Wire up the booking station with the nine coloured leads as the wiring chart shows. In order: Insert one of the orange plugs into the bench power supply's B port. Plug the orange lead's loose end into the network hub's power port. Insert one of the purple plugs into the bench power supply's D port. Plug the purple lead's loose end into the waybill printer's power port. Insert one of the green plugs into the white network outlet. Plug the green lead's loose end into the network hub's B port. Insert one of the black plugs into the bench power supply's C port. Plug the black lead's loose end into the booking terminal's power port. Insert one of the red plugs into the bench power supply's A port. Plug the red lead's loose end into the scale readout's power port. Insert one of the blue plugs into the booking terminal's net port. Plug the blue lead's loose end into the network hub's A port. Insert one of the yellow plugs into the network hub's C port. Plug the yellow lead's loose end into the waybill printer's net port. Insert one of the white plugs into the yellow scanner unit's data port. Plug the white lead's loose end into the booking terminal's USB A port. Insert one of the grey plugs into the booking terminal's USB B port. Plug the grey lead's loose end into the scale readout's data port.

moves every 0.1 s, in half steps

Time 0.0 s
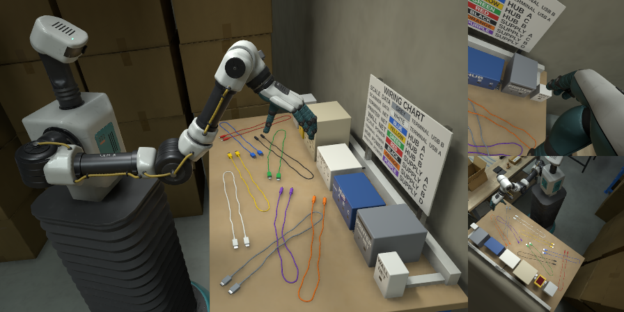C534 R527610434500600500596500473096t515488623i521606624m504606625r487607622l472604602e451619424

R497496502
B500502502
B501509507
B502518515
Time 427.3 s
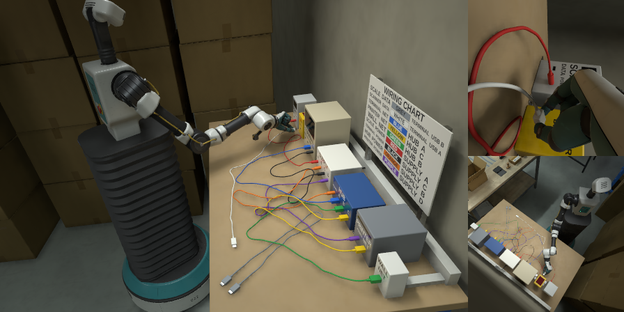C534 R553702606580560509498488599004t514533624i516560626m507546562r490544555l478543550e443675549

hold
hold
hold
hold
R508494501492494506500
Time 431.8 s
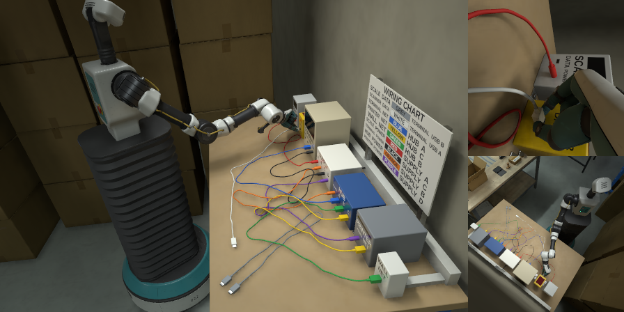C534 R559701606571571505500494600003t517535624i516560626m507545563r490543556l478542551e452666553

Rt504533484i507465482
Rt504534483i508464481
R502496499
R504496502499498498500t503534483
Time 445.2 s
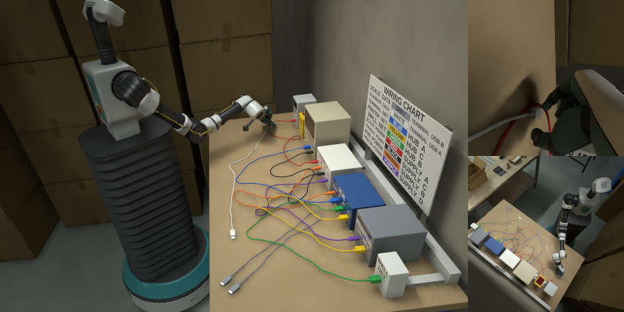C534 R532707636568569523468500595017t515525624i515569625m507544575r490540566l478539559e439671567

hold
R498500501
R502500496
R507502489
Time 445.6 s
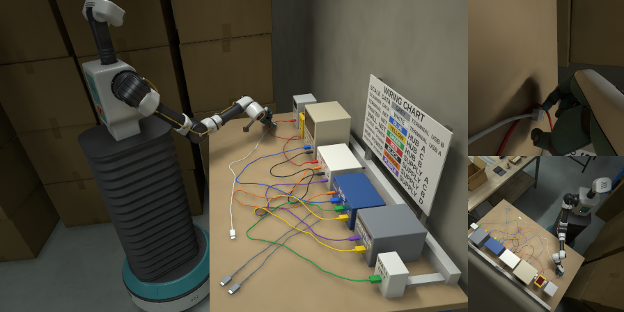C534 R533708635568569523468500595017t515525624i515569625m507544575r490540566l478539559e439671567

R507500487
R508498484i500499500
R512496480
R514498476
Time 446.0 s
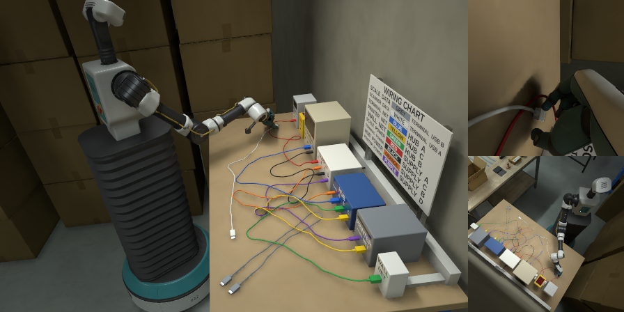C534 R535709632568569523468500595017t515525624i515569625m507544575r490540566l478539559e441671564

R514498479
R508496484
R502488493
R495478504
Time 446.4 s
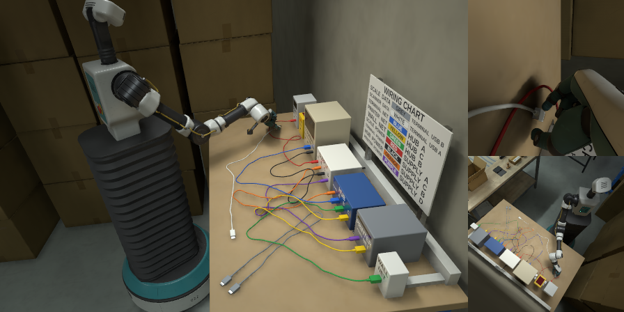C534 R537708629568569523468500595016t515525624i515569625m507544575r490540566l478539559e442671562

R492466509
R492458512
R492454512
R493458511
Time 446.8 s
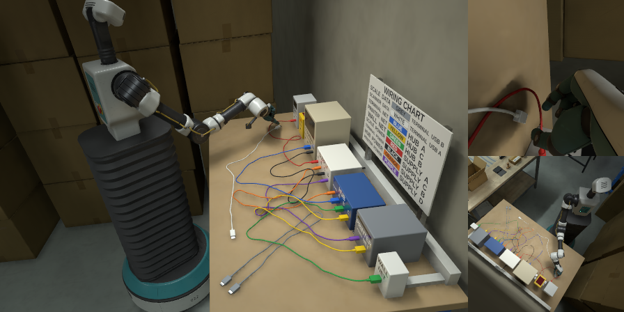C534 R536700631568569523468500595016t515525624i515569625m507544575r490540566l478539559e442671564

R495472507
hold
hold
hold
R498494497500490500500t500502500i500497500r500500499l501500500
